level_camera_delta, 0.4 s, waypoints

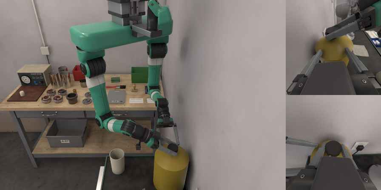R 153 742 673, 88 47 -9, -10 0 -99, 50. L 142 776 740, 12 41 -90, -99 -2 -14, 79. Base. Camera 1002, 0 54 84, 100 -1 0

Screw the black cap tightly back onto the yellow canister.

R502500502500511500491 L501508498502499499501
